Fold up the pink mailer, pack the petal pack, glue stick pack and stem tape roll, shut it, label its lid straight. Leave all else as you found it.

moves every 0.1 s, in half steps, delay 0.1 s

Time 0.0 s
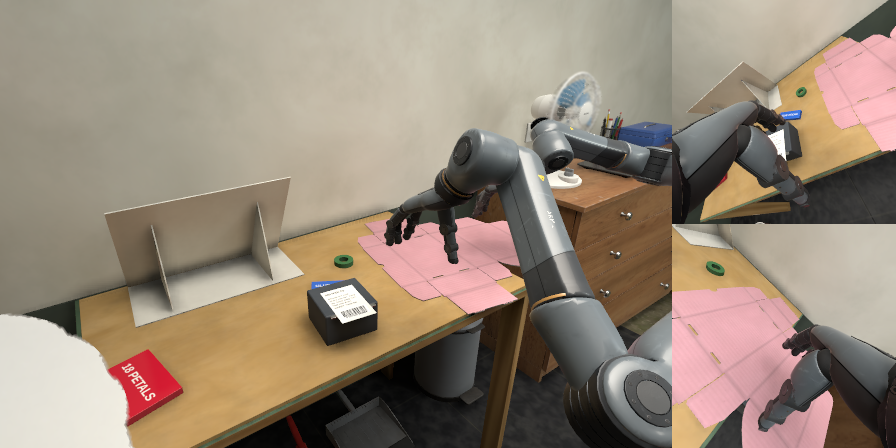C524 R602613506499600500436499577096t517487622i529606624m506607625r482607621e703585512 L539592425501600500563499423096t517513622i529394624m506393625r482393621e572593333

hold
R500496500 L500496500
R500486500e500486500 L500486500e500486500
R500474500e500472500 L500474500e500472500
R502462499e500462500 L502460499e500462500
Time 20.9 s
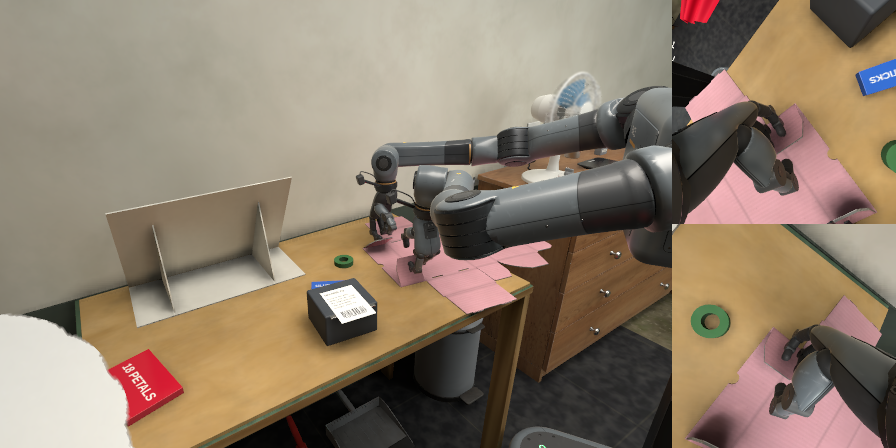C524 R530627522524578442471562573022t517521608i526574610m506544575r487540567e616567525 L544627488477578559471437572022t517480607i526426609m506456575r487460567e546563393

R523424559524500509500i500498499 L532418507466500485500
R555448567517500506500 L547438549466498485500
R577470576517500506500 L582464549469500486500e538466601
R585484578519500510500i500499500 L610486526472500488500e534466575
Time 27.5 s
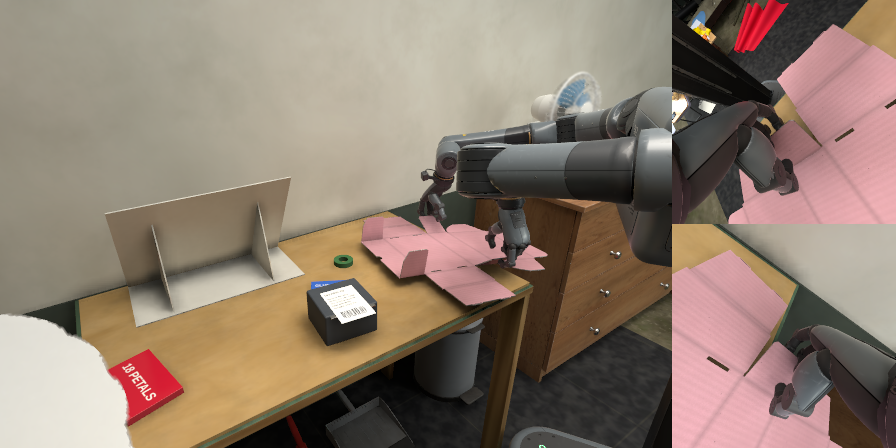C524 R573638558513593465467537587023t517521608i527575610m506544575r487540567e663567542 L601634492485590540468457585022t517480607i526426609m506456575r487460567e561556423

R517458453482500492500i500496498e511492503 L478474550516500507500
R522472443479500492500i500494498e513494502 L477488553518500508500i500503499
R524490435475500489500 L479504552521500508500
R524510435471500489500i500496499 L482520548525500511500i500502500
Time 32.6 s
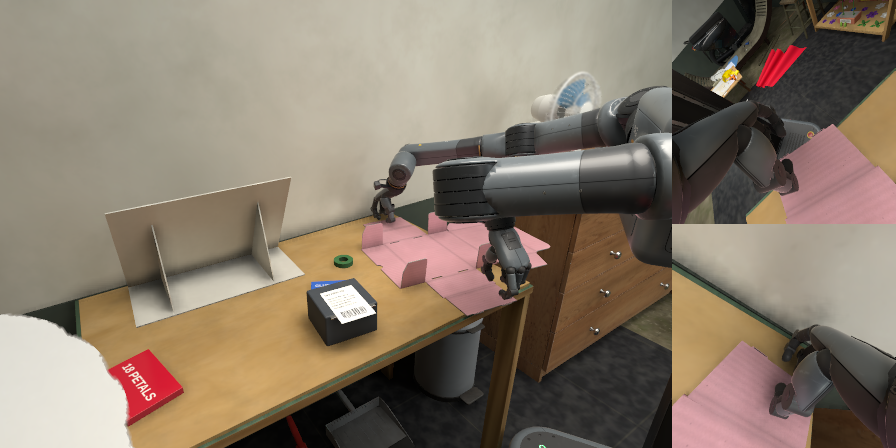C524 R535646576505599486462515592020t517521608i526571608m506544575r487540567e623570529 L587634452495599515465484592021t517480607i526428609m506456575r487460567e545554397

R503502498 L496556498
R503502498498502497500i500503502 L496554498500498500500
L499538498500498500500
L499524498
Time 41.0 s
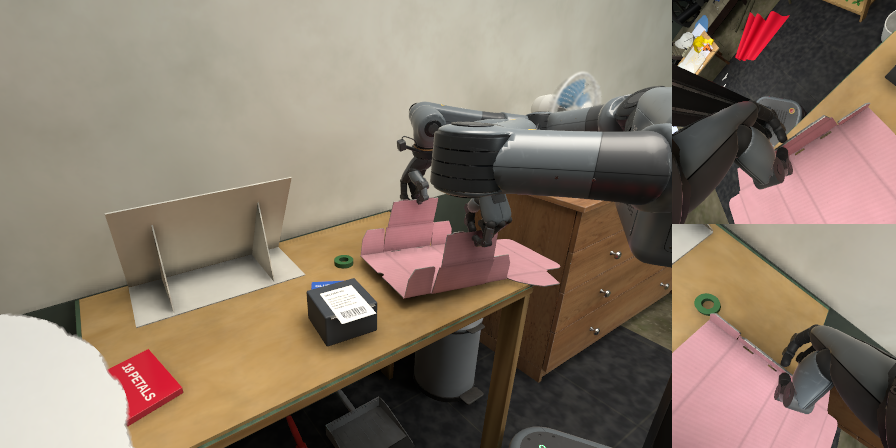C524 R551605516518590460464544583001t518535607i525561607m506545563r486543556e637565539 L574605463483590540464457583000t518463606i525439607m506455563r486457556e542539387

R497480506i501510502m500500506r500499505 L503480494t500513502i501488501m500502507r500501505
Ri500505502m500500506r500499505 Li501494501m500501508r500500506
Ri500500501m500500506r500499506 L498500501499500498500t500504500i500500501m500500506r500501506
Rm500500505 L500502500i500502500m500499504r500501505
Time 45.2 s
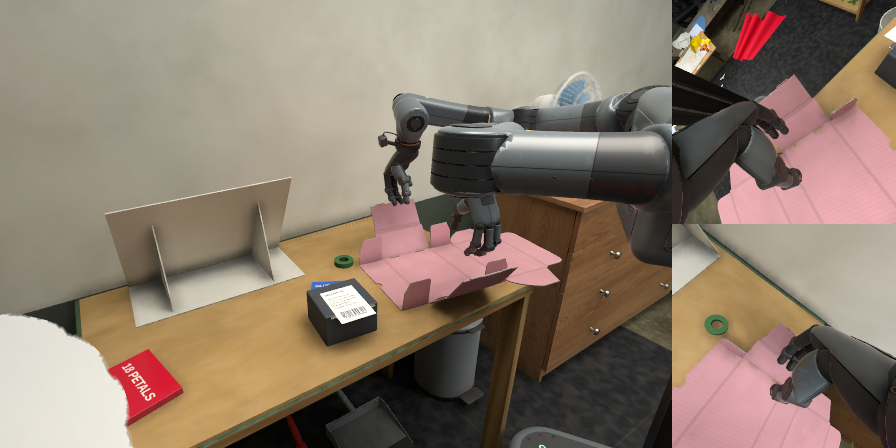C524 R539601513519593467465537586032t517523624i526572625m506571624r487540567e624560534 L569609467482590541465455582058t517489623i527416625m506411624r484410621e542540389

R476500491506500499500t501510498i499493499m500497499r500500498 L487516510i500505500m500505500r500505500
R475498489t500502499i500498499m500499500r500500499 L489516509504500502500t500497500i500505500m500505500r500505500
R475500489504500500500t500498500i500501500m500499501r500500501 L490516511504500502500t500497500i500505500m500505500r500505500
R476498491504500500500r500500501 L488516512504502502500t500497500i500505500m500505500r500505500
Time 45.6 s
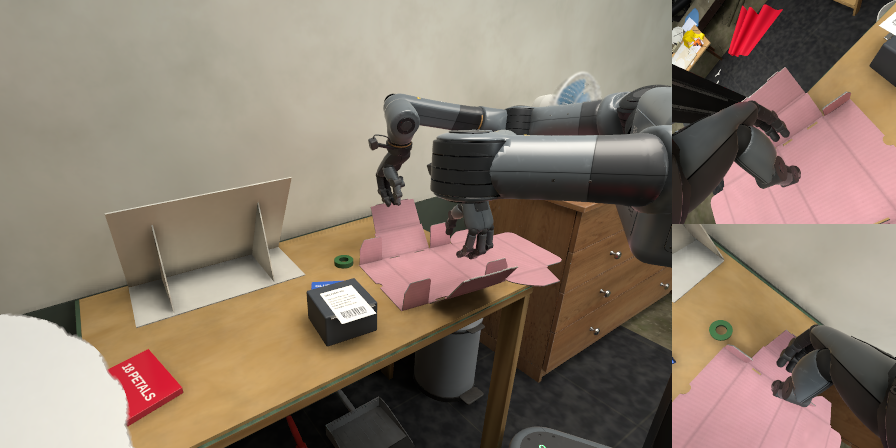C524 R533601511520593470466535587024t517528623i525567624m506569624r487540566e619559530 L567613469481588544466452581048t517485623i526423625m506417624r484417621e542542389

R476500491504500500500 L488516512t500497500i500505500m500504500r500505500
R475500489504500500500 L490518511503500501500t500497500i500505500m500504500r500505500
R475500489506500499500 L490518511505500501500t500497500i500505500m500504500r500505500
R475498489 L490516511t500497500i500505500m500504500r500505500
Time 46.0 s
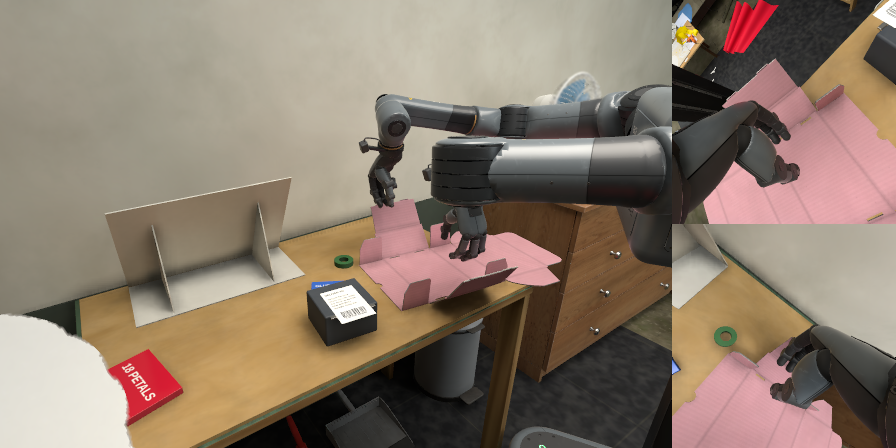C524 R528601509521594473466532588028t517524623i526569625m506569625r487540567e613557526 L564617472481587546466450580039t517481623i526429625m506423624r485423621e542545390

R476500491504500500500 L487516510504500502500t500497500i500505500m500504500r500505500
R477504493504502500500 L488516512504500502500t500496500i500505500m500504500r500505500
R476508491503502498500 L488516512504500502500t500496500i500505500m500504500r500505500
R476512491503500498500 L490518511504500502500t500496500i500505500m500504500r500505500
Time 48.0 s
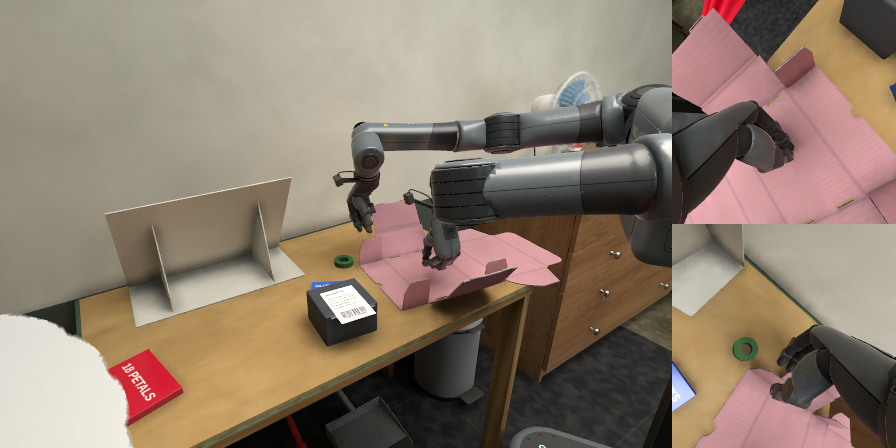C524 R514617504523595480467527590029t517524623i526569625m506569625r487540567e600559509 L554633483478581554470441575000t517459623i524449625m506449624r487449621e544554395

Re499486503 Lt501498500m500500501
Re499472505
Re496464505 Li500502499
Re495460503 Lm500500499
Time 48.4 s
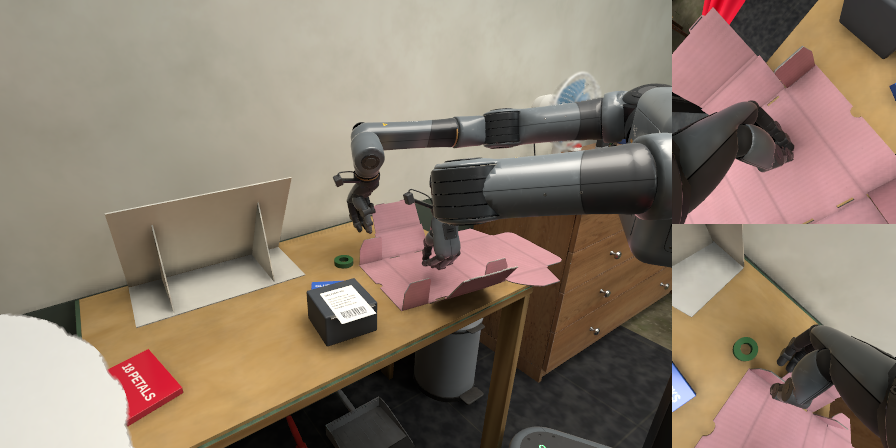C524 R514617504523595480467527590029t517524623i526569625m506569625r487540567e599556510 L554633483478581554470441575000t517459624i524448625m506449625r487449621e544554395

R501498502e495462503 Lt500497499e501494502
Re497466499
Re495466496 Lm500501500
R501500502e494464494
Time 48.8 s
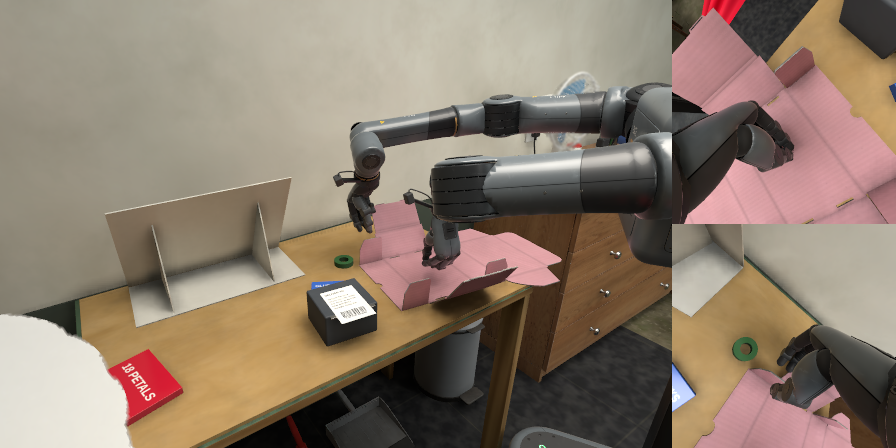C524 R514617504523595480467527590029t517524623i526569625m506569625r487540567e598549510 L554632483478581554470441575000t516459623i524448625m506449624r487449621e544553395

Re493466492
Re495466491 Le500500500
Re494466490
R500498500e495468487 Lt501497499i500503499e499500498
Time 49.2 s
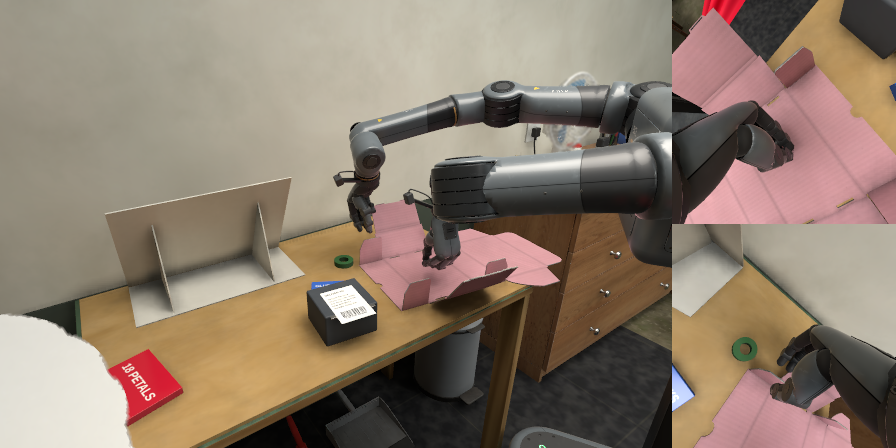C524 R514617504523595480467527590029t517524623i526569625m506569625r487540567e597541508 L554633483478581554470441575000t516459623i524448625m506449624r487449621e544553395

Re493462481
hold
hold
hold
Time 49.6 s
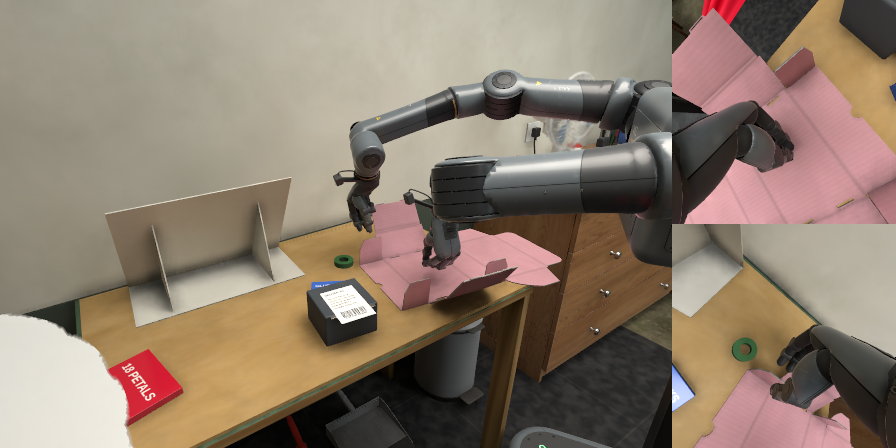C524 R514617504523595480467527590029t517524623i526569625m506569625r487540567e596536506 L554632483478581554470441575000t517459623i524448625m506449624r487449621e544553395

R500526504501502502500 L498528513
R500548507 L494552522502502499500
R499552505 L494552517
R498542504 L495538507
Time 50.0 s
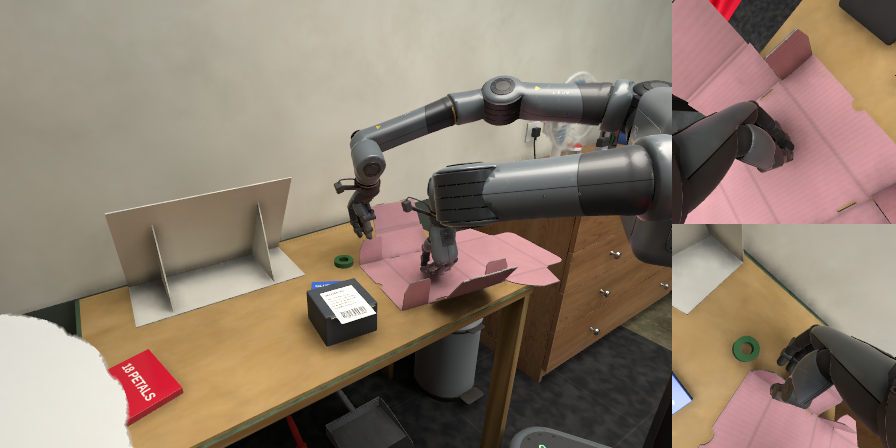C524 R514623505522595480468527591029t517524623i526569625m506569625r487540567e595539505 L553639486478581555470441575000t517459623i524448625m506449624r487449621e546556398

R500536500 L499524503
R502528499 L500520500t500497499
R498518501 L501520502m500497501
L499518503
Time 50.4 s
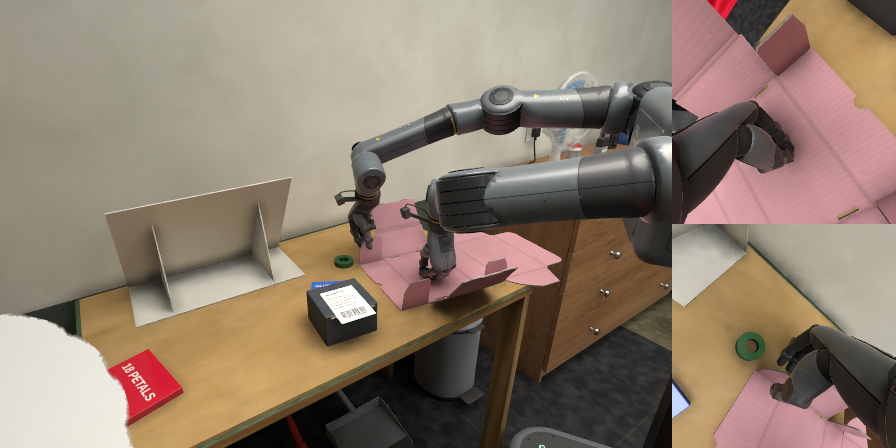C524 R514630504522595480468526591029t517524623i526569625m506569625r487540567e594544503 L553642486478580555470441575000t516461624i524451624m506454622r487449621e547559399

Li500499500
hold
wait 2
R496504505 Lt500496498
R495504507 Li500498501
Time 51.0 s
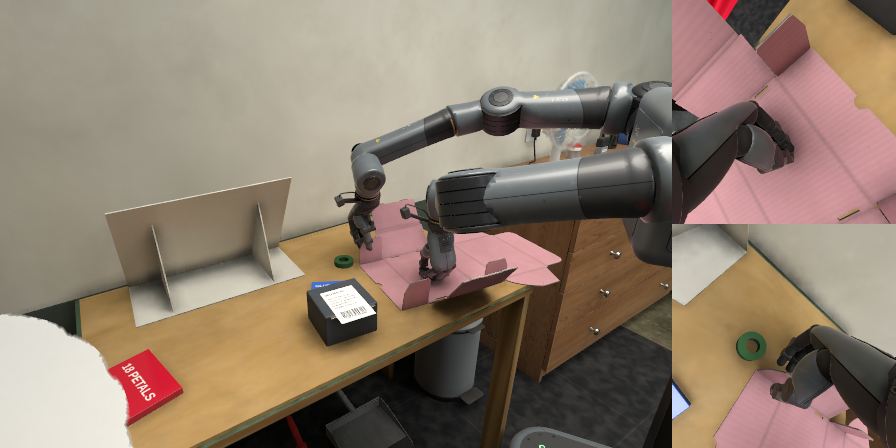C524 R514630504522595480468526591029t517524623i526569625m506569625r487540567e594545503 L553643486479581555470441575000t516462624i524451623m506454621r487449621e547559399

hold
Lm500494503
hold
Lt501496499
Rt500504500i500495500m500495500
Rt500505500
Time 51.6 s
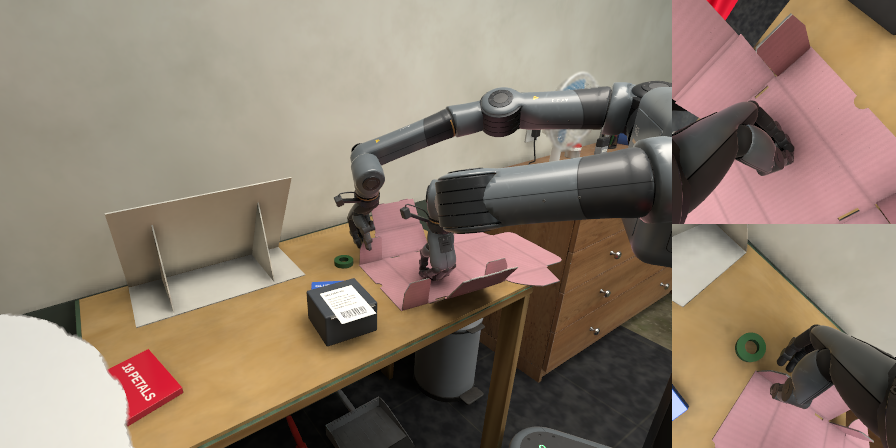C524 R514631505522595480468526591029t517524623i526569625m506569625r487540567e594545503 L553643486479581555470441575000t516462623i524451623m506454621r487449621e547559399

Ri499495500m500495500
Rt500504500i499495500m500495500
Rt500503500i499495500m500495500
Rt500503500i499494500m500495500
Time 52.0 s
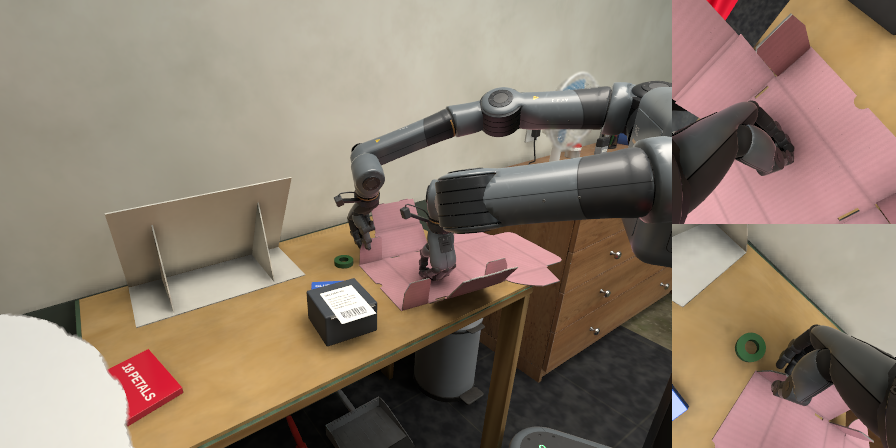C524 R514631505522595480468526591017t517529623i525563625m506563625r487540567e594545503 L553643486479581555470441575000t516462623i524451623m506454621r487449621e547559399

Rt500503500i499494500m500495500
Rt500504500i499494500m500495500 Lt500496499
Ri499494500m500494500 Li500497501
Rt500504500m500495499
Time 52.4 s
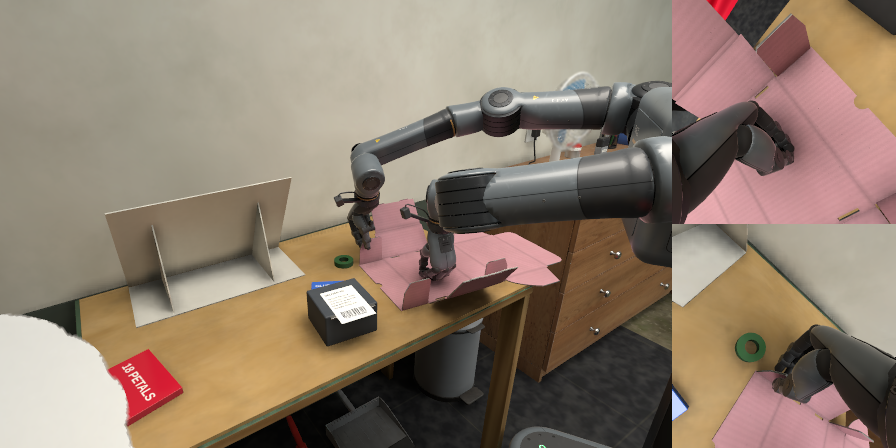C524 R514631505522595480468526591005t517534623i524555625m506556625r487540567e594545503 L553643486479581555470441575000t516462623i524451623m506454621r487449621e547559399

Rt500504500i500497499
Rt500503499i500496499
Rt501512496i499492497m500494497r500500498
Rt502521491i499487494m500490494r500500497
Rt503524490i499486494m500488494r500500497
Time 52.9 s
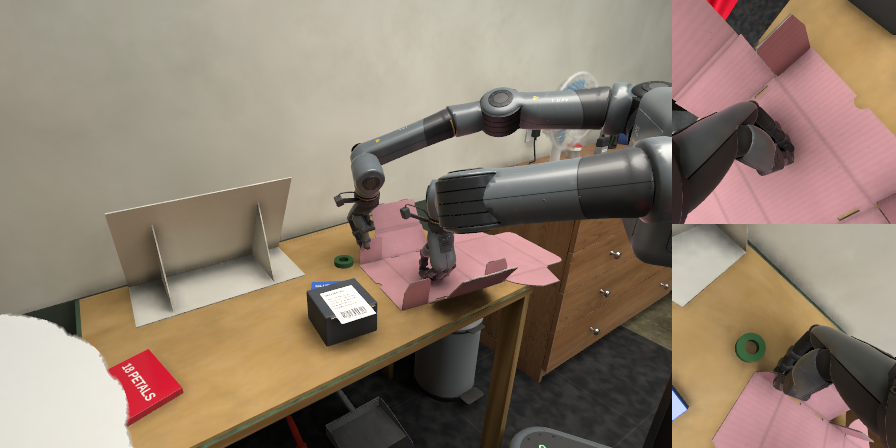C524 R514631505522595480468526591000t517536623i524552625m506552624r487540565e594545503 L553643486479581555470441575000t516462623i524451623m506454621r487449621e547559399

Rt503524490i499486494r500500497
R498502501r500500497
Rm500489494r500500497
Rt504524490r500500497
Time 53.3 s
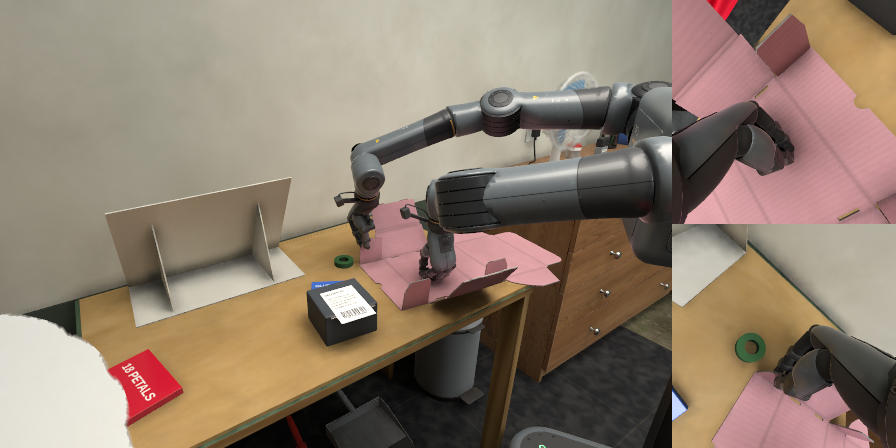C524 R514631505522596480467526591000t516537623i524551625m506552624r487540562e594545503 L553643486479581555470441575000t516462623i524451623m506454621r487449621e547559399

hold
Rr500501497
R498504501
R499504498 Lt501497499m500493503
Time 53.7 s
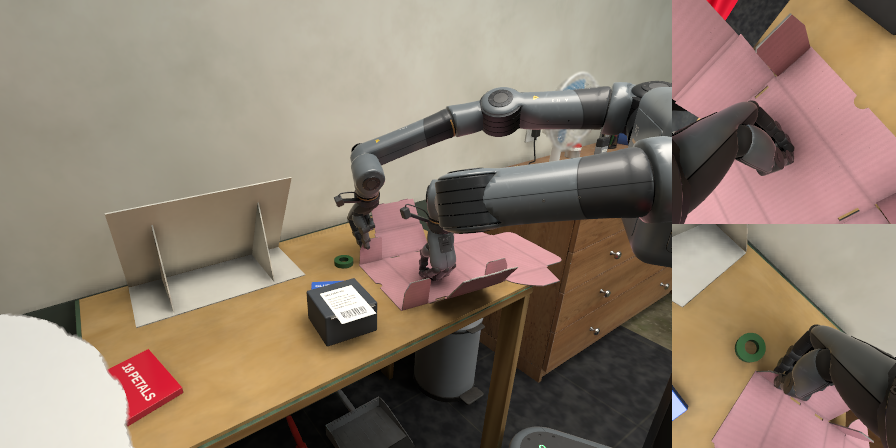C524 R514631505522596480467526591000t517537623i524551625m506552624r487541558e594545503 L553643486479581555470441575000t516462623i524451623m506454621r487449621e547559399

Ri499486494r500501499
hold
hold
R511492507497500499500
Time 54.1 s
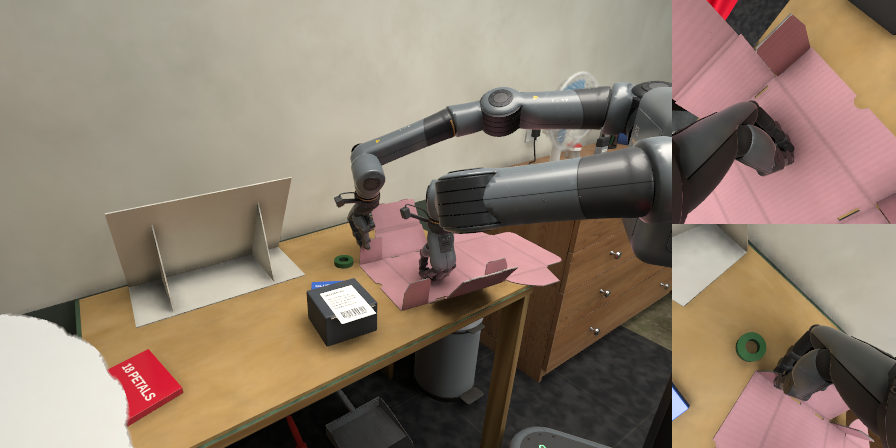C524 R514631505522596480467526591000t517537623i524551625m506551624r487542557e594545503 L553643486479581555470441575000t517463623i524451623m506455621r487449621e547559399

R526482513
R535480517495500503500
R541484518492500510500 Lm500493503
R545488522486500524500
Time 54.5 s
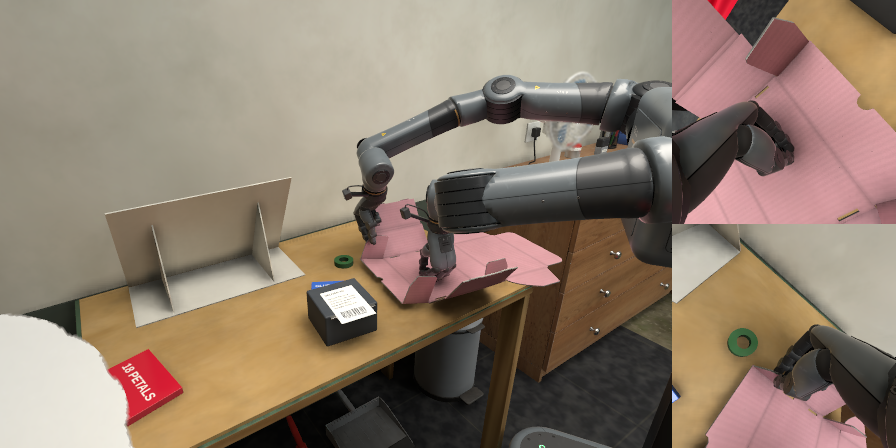C524 R519627507519596478466527590000t517537623i524551625m506551624r487542557e598539510 L553643486479581555470441575000t517463623i524452623m506455621r487449621e547559399

R551494524483502538500 Li500496501
R556500521479506543500 Lm500493504
R556508516477510544500 Lt500497499
R555514514477512539500
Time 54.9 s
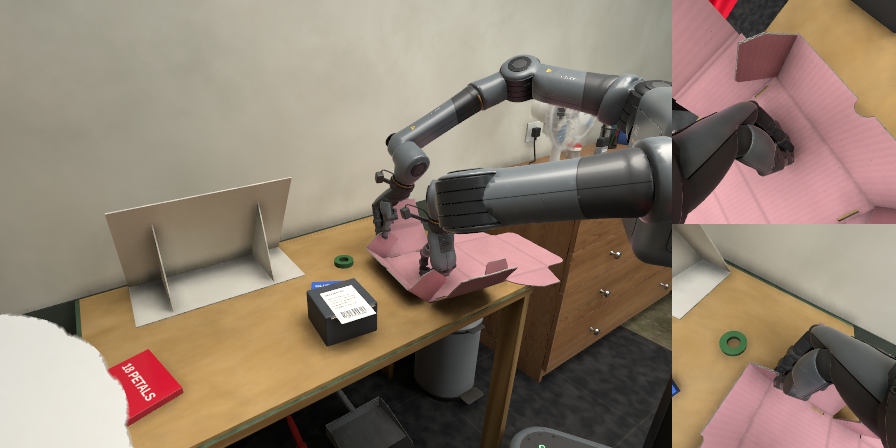C524 R528625510490594467461527588000t517536623i524551625m506551624r487542557e613529527 L553643486479581555470441575000t517463623i524451623m506455621r487449621e547559399

R553520511479510531500e562490538
R550526510485510518500 Lt500497499
R546530508490510503500
R539536507
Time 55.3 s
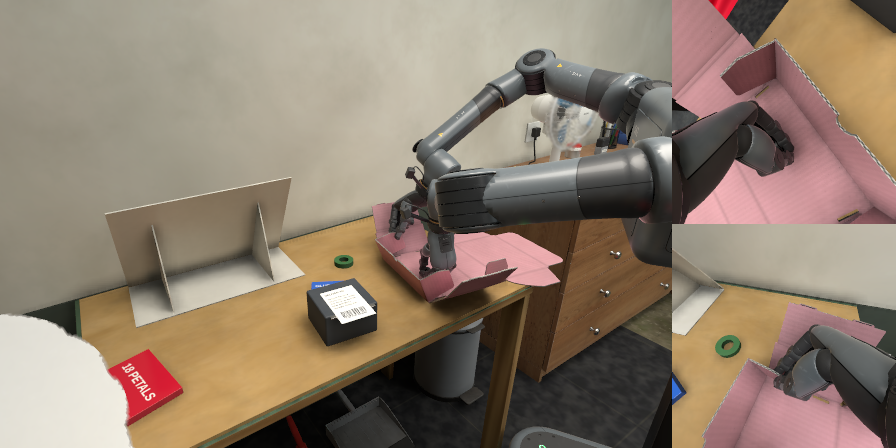C524 R538628512466584458463529588000t516536623i524551625m506552625r487542557e628527536 L553643486479581555470441575000t516463623i524451623m506455621r487449621e547559399

R531538510
R520532507
hold
hold
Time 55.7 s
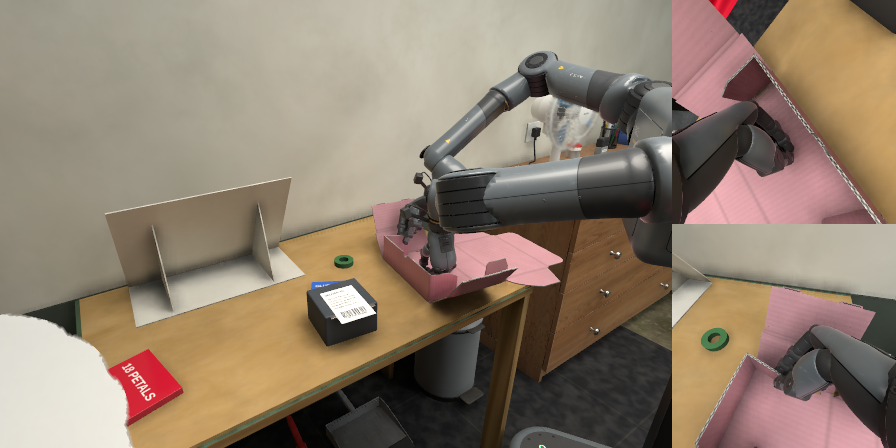C524 R542632514466584458464530588000t516536623i524551625m506551624r487542557e630528537 L553643486479581555470441575000t516463623i524451623m506455621r487449621e547559399

R502512499
Rt504519493i499490496m500492496r500501500
R502508499t501507498i500496499m500497499r500501500 Li500497501
R502506499t500499500i500501500m500501500r500499500
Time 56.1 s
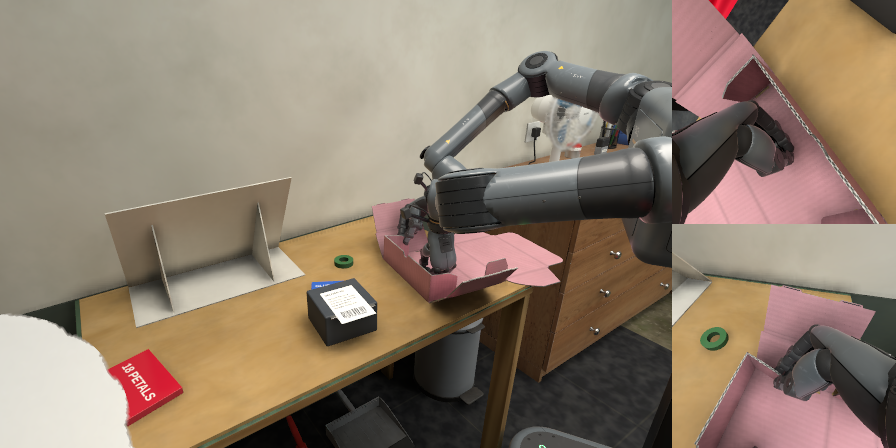C524 R542632514467584457464530588000t516536623i524551625m506551624r486543557e630528537 L553643486479581555470441575000t516463623i524451623m506455621r487449621e547559399

R500504500m500502500r500499500
R499498503501498497500t500499500i500502500m500503500
R499478505506492494500t499499499i500502499m500503500
R497458506508486490500t500495499i501509500m500507500r500500502
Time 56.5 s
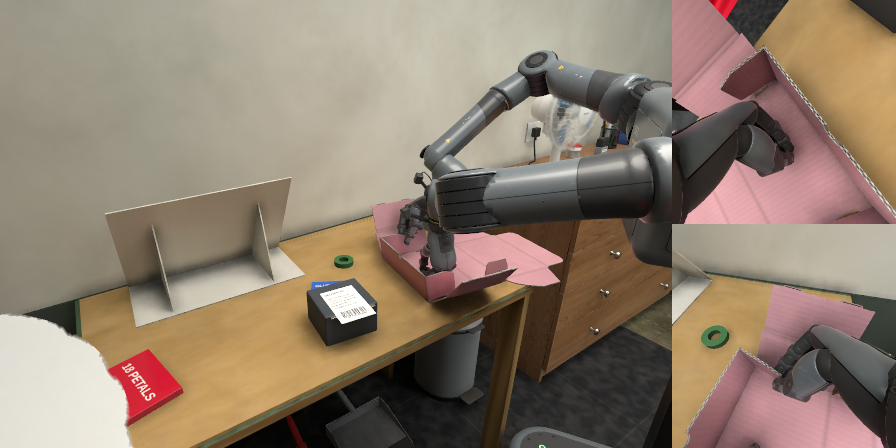C524 R542630513470586458462530588004t516533624i524554625m506554624r487542557e630527537 L553643486479581555470441575000t516463623i524451623m506455621r487449621e547559399

R495446507510482489500t500490500i501514500m500512500r500499505
R503448510510484489500t500490500i501513500m500513500r500498506
R539456523507490492500t500495500r500499506
R578466538t500499500r500500505e586470520
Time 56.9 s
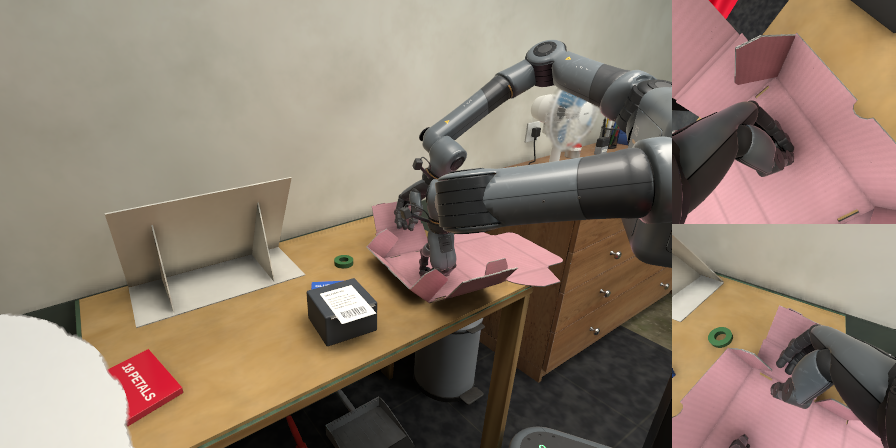C524 R544620515480590462455526585027t516524623i525567625m506567624r487540562e633522537 L553643486479581555470441575000t516463623i524451623m506455621r487449621e547559399

R598478545501500497500 Li500498502
R601490546501500495500r500500502
R600506548502500492500
R590514547501500490500e597520508 Li500497501
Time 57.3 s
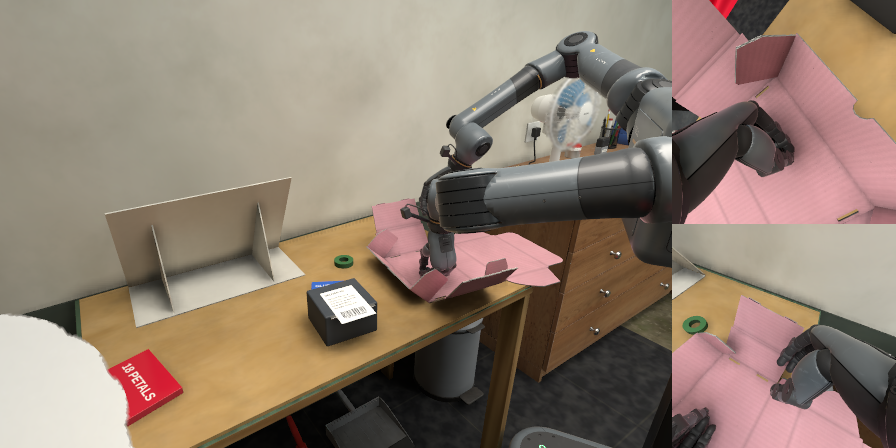C524 R565615524482591463456526586029t516524623i526569625m506569624r487540566e654517541 L553643486479581555470441575000t516463623i524452624m506455621r487449621e547559399

R555514531
hold
hold
R496502500
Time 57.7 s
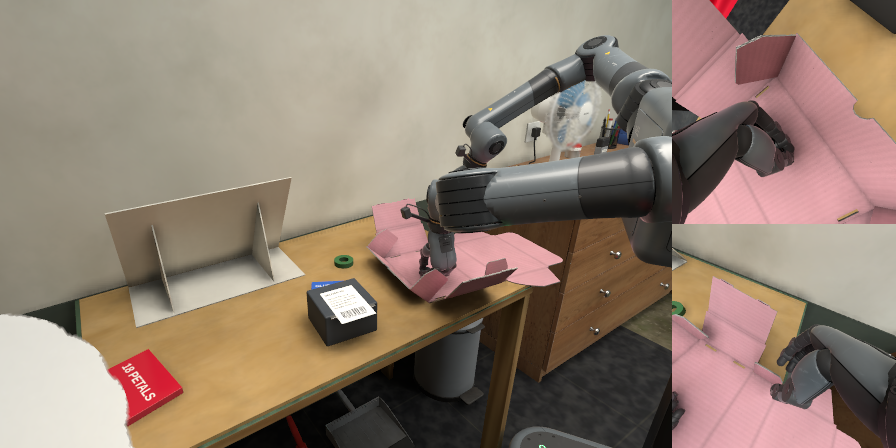C524 R576617529486592464457527586029t516524623i526569625m506569624r487540567e667520542 L553643486479581555470441575000t516463623i524452623m506455621r487449621e547559399

Li500496501
R498506504
R495528507502500499500
R495548512
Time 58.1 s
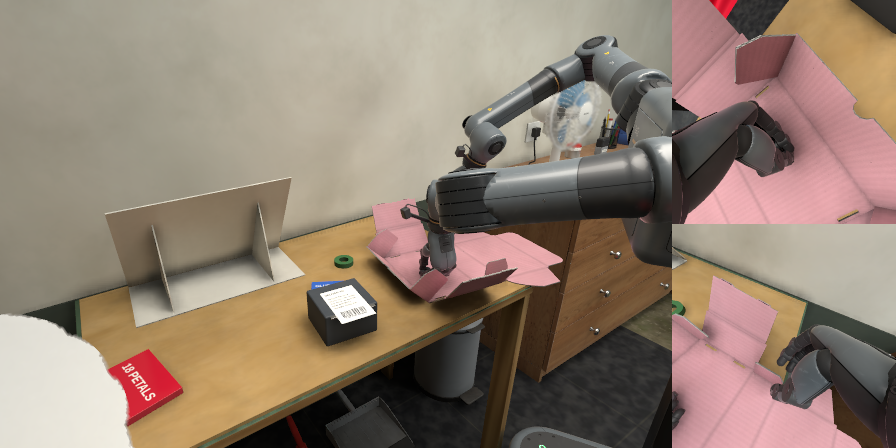C524 R576618529486592464457527586029t516524623i526569625m506569624r487540567e667520542 L553643486479581555470441575000t516463623i524452623m506455621r487449621e547559399

R496554509
R499546505
R499538503
R498532501
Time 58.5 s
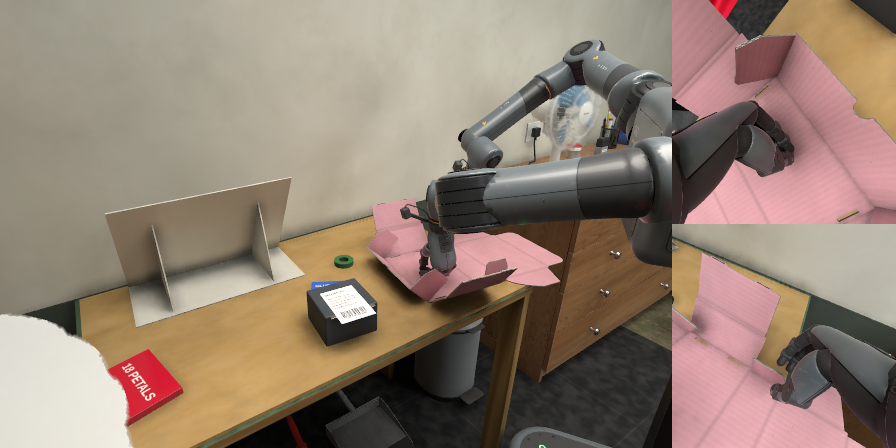C524 R575629531486592464457527586029t516524623i526569625m506569624r487540567e660523543 L553643486479581555470441575000t516463623i524452623m506455621r487449621e547559399

R497520502 Li500497501
hold
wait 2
Rt500505500i500495500m500495500
hold
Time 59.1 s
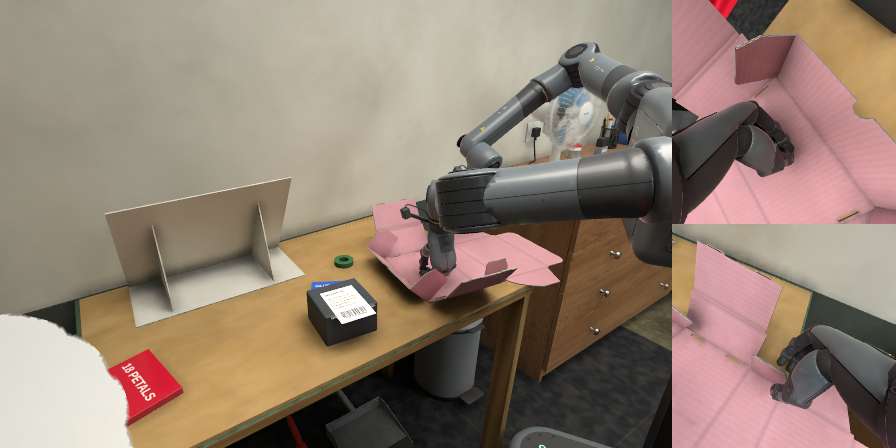C524 R575631531486592464457527586029t516524623i526569625m506569624r487540567e659524543 L553643486479581555470441575000t516463623i524451623m506455621r487449621e547559399

Ri499495500m500495500
Rt500503500i499494500m500495500
Rt500503500i499495500m500495500
Rt500503500i499494500m500495500
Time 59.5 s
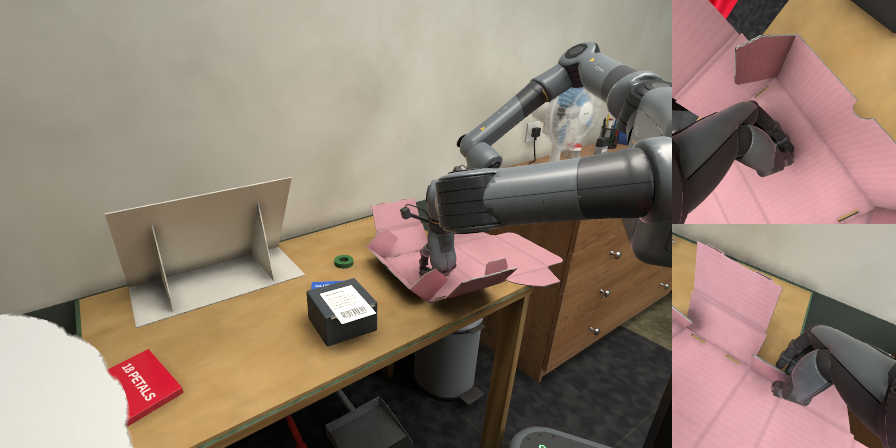C524 R575631531486592464457527586017t516529623i525563625m506563624r487540567e659524543 L553643486479581555470441575000t516463623i524451623m506455621r487449621e547559399

Rt500504500i499494500m500495500
Rt500504500i499494500m500495500
Rt500504500i499494499m500495500 Li500498501
Rt500504500m500495500
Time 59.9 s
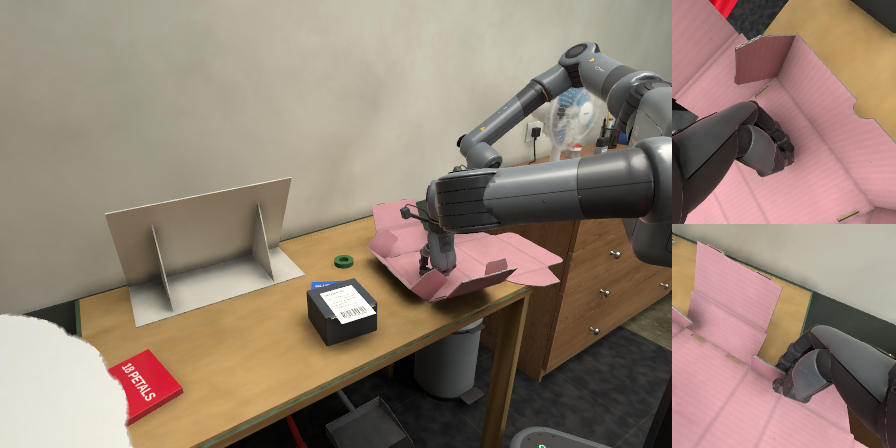C524 R575631531486592464457527586005t517534623i524554625m506555625r487540567e659524543 L553643486479581555470441575000t516463623i524451623m506455621r487449621e547559399

Rt500504500i500499500
Rt501508497i500495498m500497498r500500499
Rt502517493i499490496m500493495r500500497
Rt503524489i499486494m500489493
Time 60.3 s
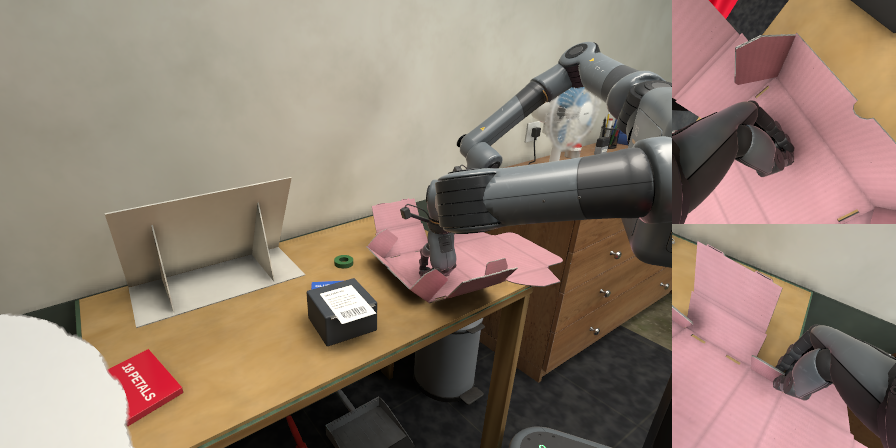C524 R575631531486592464457527586000t517536623i524553625m506553624r487540566e659524543 L553643486479581555470441575000t516463623i524452623m506455621r487449621e547559399

Rt503523490r500500497
Ri499486494r500500497
Rr500500497
Rr500500497
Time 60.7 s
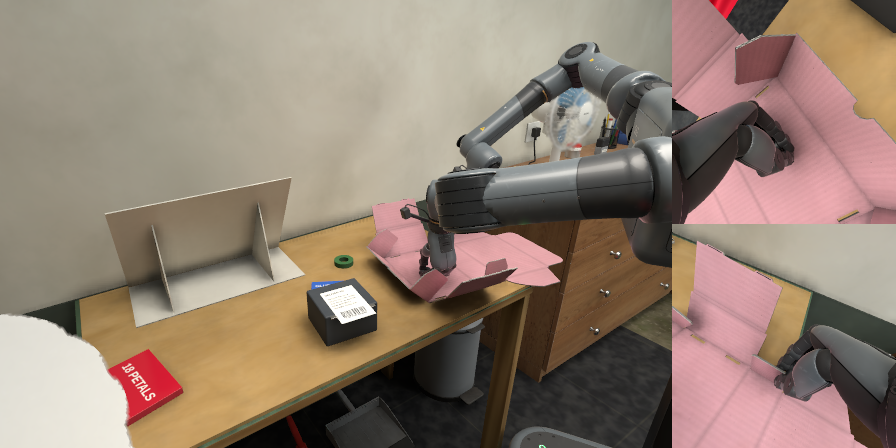C524 R575631531486592465457526586000t516538622i524552625m506552624r487540562e659524543 L553643486479581555470441575000t516463623i524452623m506455621r487449621e547559399

hold
R492496498r500501497
R479486492
R467478487502500496500
